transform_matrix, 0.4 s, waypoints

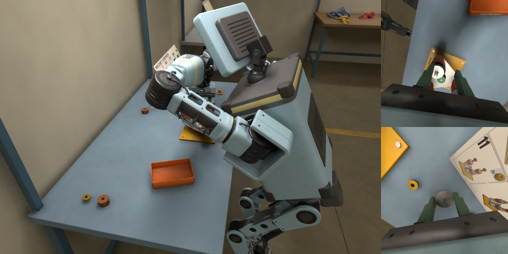R 521 -323 67, 0 -1 -100, 97 -26 0, 43. L 352 -20 185, 0 0 -100, 93 36 0, 50. Base. Camera -20 932 774, 34 -76 -56, -91 -41 -1
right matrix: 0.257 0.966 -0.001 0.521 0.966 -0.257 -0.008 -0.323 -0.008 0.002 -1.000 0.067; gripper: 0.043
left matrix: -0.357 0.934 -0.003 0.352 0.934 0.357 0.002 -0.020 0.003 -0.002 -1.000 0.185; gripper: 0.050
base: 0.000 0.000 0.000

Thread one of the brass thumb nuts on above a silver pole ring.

right matrix: 0.257 0.966 -0.004 0.504 0.966 -0.257 -0.008 -0.250 -0.009 -0.001 -1.000 0.129; gripper: 0.032
left matrix: -0.448 0.894 -0.002 0.381 0.894 0.448 -0.002 0.074 -0.001 -0.003 -1.000 0.169
